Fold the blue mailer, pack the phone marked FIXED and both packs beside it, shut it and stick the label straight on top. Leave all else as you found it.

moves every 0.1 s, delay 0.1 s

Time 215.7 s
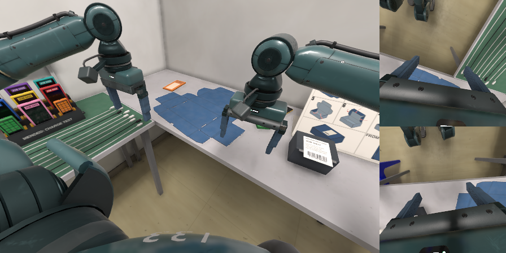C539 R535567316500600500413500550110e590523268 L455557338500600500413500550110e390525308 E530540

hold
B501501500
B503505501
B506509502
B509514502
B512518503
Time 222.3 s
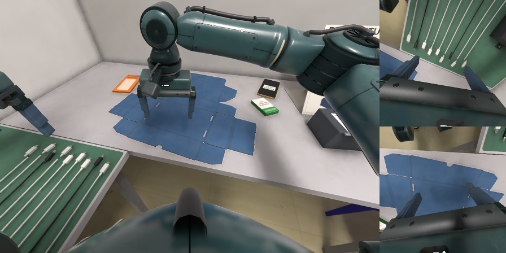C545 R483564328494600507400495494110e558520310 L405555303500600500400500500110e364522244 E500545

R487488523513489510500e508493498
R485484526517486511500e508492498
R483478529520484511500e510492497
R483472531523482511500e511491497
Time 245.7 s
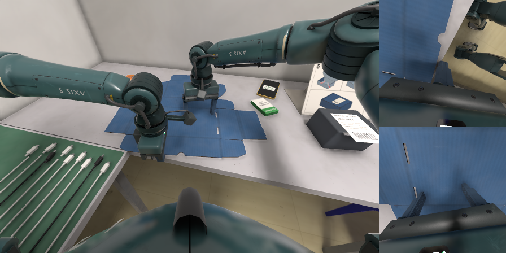C545 R507586355499600501402499483090e562512308 L477587308501600501499501400000e403519302 E500545

L499500509
L499498507502500495500
L500495506506500490500e480499488
L500493507509500487500
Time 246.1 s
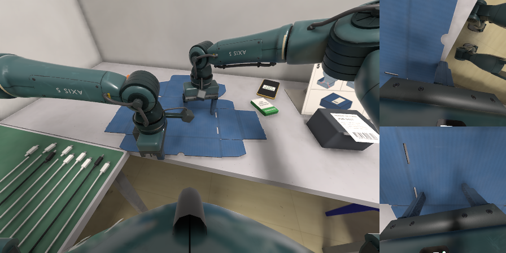C545 R507586355499600501402499483090e562512308 L477586309508600503499503400000e399520299 E500545

L500491508512500486500
L500488510513501486500
L500485512513501487500
L501482516512501490500
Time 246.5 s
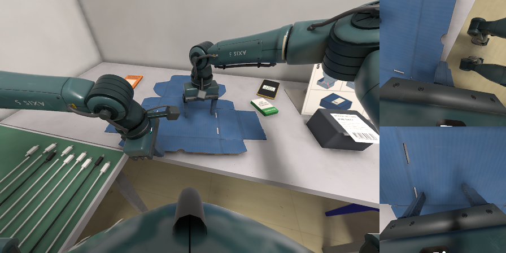C545 R507586355499600501402499483090e562512308 L477582311528594519499520402000e388522291 E500545

L501479521510500494500
L501479526507499497500
L502482531503499499500
L502488535499499500500
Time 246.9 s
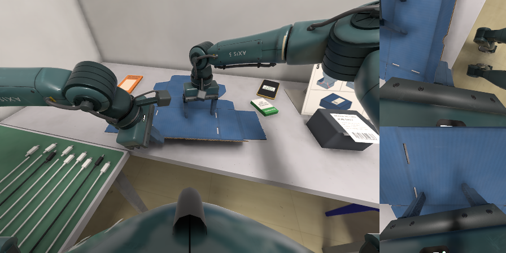C545 R507586356499600501402499483090e562512309 L477574317533590527499529404000e386521289 E500545

L502494536497499500500e509496508
L501498534497498501500
L501502531496497501500
L501508529496498501500
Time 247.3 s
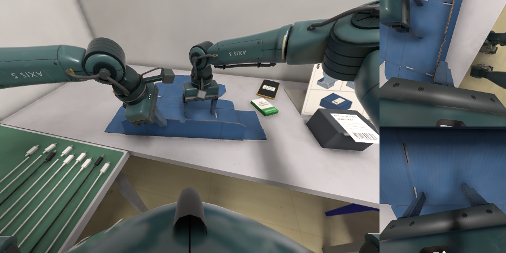C545 R507586355499600501402499483090e562512308 L478571330532592523500524403000e389519292 E500545

L500512527497500500500
L500515522498500500500
L500516519
L500518516
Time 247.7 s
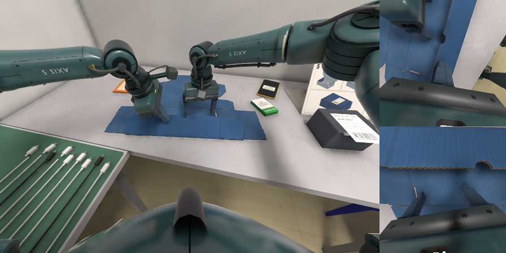C545 R507586356499600501402499483090e562512309 L479576340532593518501519402000e394523297 E500545

L500521516
L500520514
L499518513
hold
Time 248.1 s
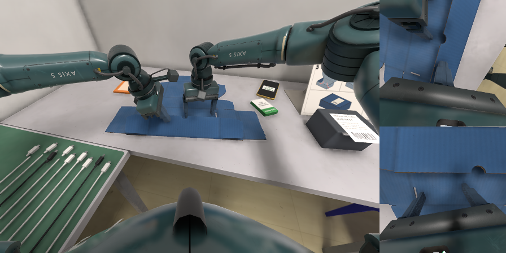C544 R507586356499600502402499483090e562512309 L479578341532593519501519402000e395524298 E500545

hold
hold
L490502494
L480492478501501501500
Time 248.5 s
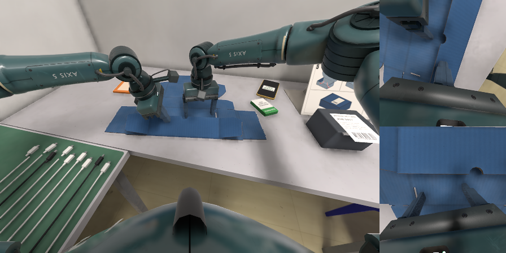C544 R507586356499600502402499483090e562512309 L478578341532593519501520402000e395524298 E500545

L475491473501508503500e476493478
L479492478502516505500e482493482
L481496485503522507500
L481499488503526508500
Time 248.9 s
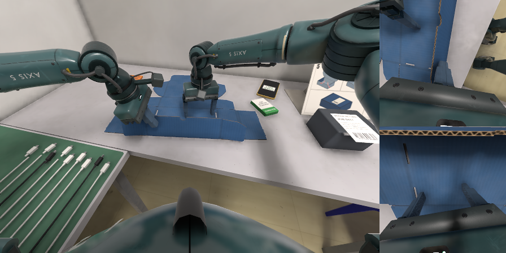C545 R507586355499600501402499483090e562512308 L468574330530594516479523405000e385522288 E500545

L482501490503527508500
L483501490503527508500
L488503493503527509500
L494504497502527510500
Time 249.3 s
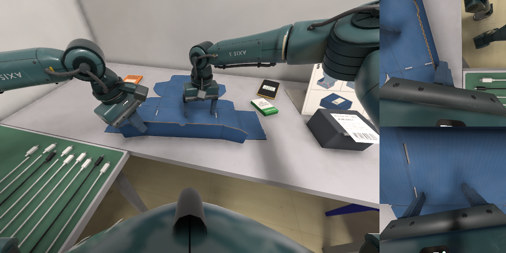C545 R507586355499600501402499483090e562512308 L461574325523597510440522423000e382523285 E500545

L502506502500526512500e516494516
L505508506500523512500e521491519
L494506507500515508500
L478504507499506503500
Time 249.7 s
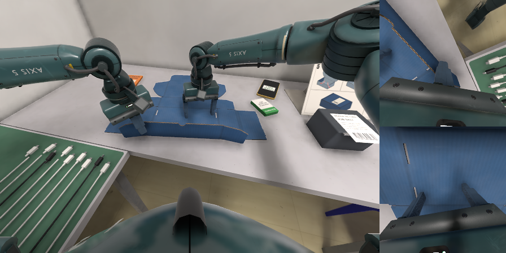C545 R507586355499600501402499483090e562512308 L462576326510599506417512446000e388521290 E500545

L467504508499501501500
L471502510500503500500
L486501521501510500500
L502501533501517501500
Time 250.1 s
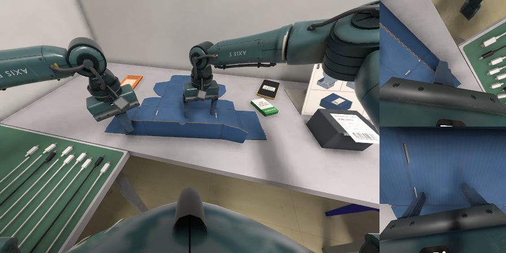C545 R507586355499600501402499483090e562512308 L450577329509599505413511452000e383522286 E500545

L518502533502521501500
L528502527502521501500
L532501516502521501500
L533501506502521501500e524495517
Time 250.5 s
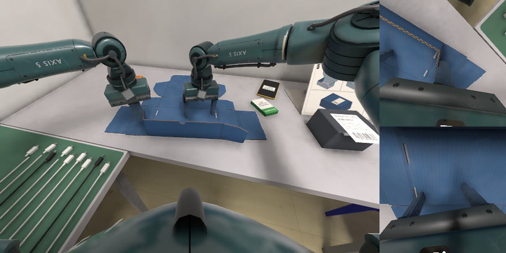C545 R507586355499600501402499483090e562512308 L458577341509599505402510481000e391523294 E500545

L530501496502517501500
L526501489502512500500
L519502486501507500500
L513502486
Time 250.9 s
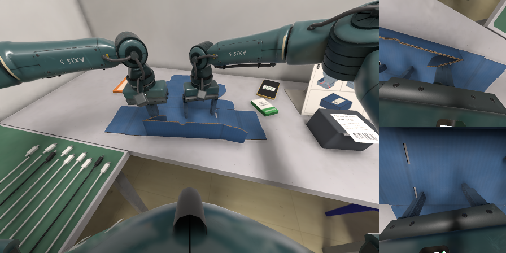C545 R507586355499600501402499483090e562512308 L471577337509599506401509506000e400521300 E500545

L508502488
L504502492
L501501496
hold
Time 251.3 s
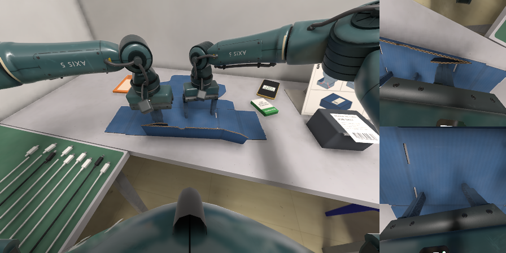C545 R507586355499600501402499483090e562512308 L474577333509599506401509506000e401521300 E500545

hold
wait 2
L500502502
L500503503
hold
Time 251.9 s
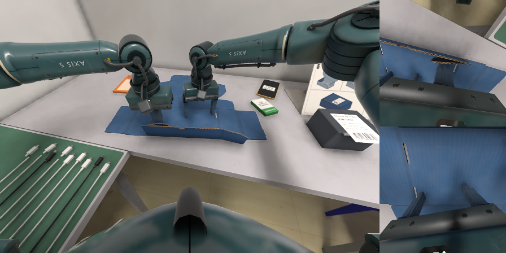C545 R507586355499600501402499483090e562512308 L474577333509599506401509505000e400521300 E500545

hold
hold
R501522496 L498483507
L495466513
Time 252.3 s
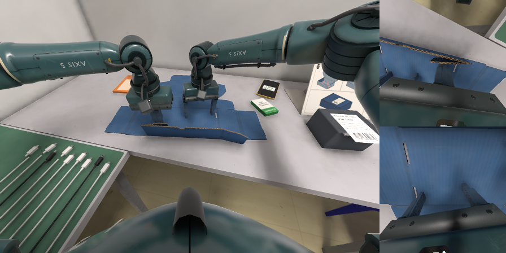C545 R507586355499600501402499483090e562512308 L473574334509599505401509505000e401520300 E500545

R500522497 L487469519
R500522498 L479483524
L472495530
L469502535
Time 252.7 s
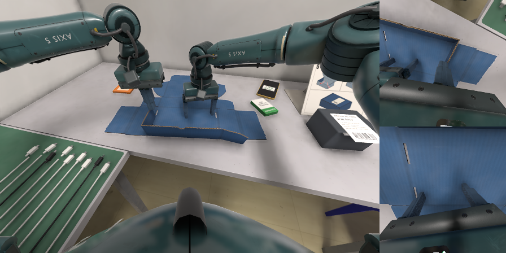C545 R507586355499600500402499483090e562512309 L466564342509599505401509506000e400517299 E500545

L468506536
L468508536e499503500
L469509536
L473511536
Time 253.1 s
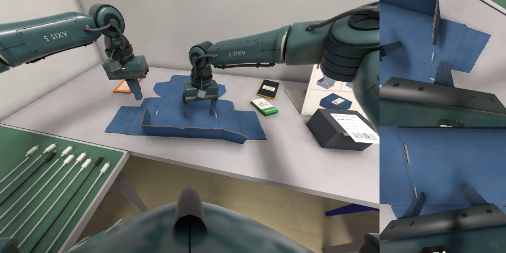C545 R507586355499600500402499483090e562512309 L452566357509599505401509505000e398519298 E500545

L479517536499501503500
L484522536498503505500
L490524533497503506500
L493524529498503505500
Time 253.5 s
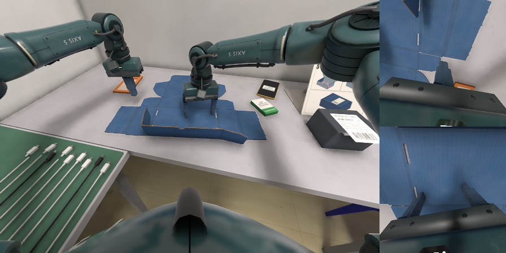C545 R507586355499600500402499483090e562512309 L443574373504600502400503508000e409524305 E500545

L496518522499502504500
L498512514
L500507507
L500504504
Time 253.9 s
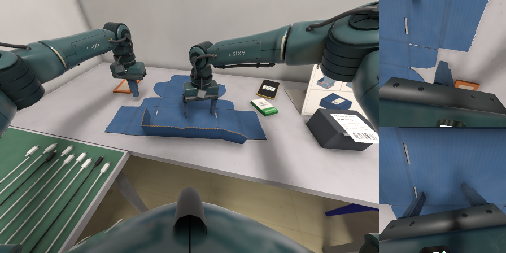C545 R507586355499600500402499483090e562512309 L441579379500600501401500510000e416526308 E500545

hold
hold
hold
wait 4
L502515501
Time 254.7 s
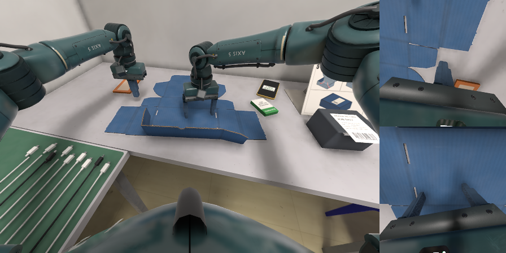C545 R507586355499600500402499483090e562512309 L441579379500600501401500510000e416526308 E500545

L504525501
L504523501
L504513501
L506506501
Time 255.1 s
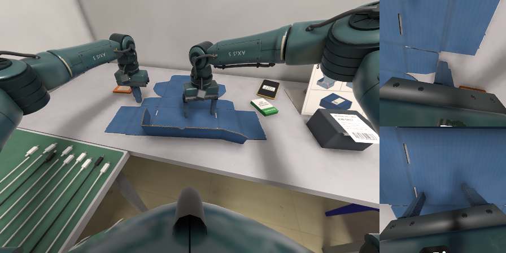C545 R507586355499600500402499483090e562512309 L443587379500600501400500510000e416530309 E500545

L508503502
L507499502504500497500
L507495502509501493500
L508490502512500489500
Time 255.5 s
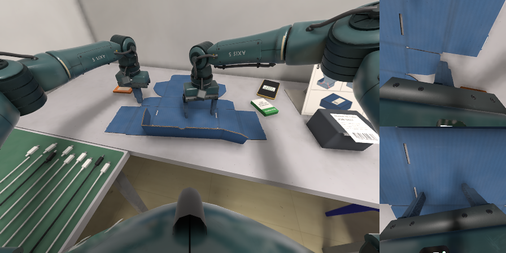C545 R507586355499600500402499483090e562512309 L444586379501600506400501509000e415530308 E500545

L511487501513500486500
L515484501513499485500
L520481501511499485500
L527480500506500486500
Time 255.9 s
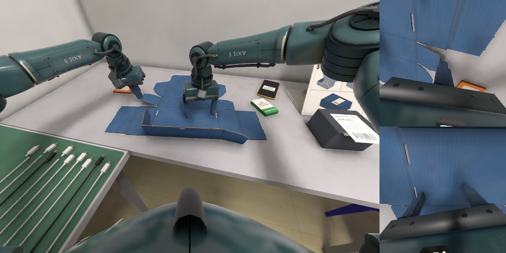C545 R507586356499600500402499483090e562512309 L447578379521594527402519509000e398529300 E500545

L533483500501501488500
L538491499497502494500e516494510
L535493500495501499500
L534499500491500500500
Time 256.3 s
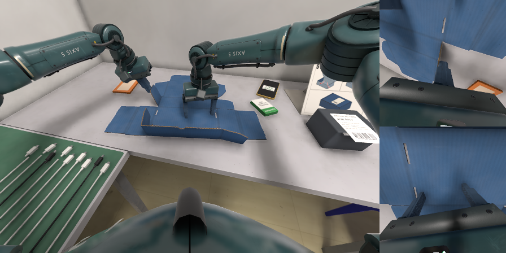C545 R507586355499600500402499483090e562512309 L461571378530592525405528510000e403527303 E500545

L532508500487499498500
L530519500487500498500
L526527500489502500500
L517527501491503501500
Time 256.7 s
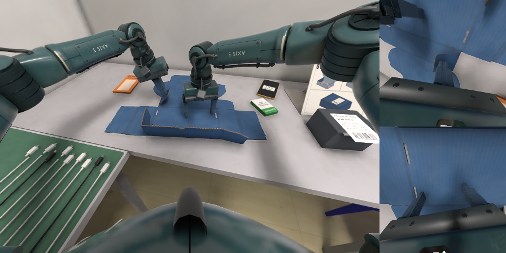C545 R507586355499600500402499483090e562512309 L474578377531595508405531505000e418530309 E500545

L508523502493503501500
L503516502495501500500
L502511502497500500500
L501506502
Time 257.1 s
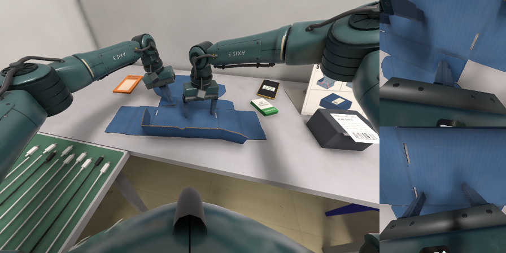C545 R507586355499600500402499483090e562512309 L477584377531595500405531505000e425533311 E500545

L500504502499501500500
hold
hold
L507486499
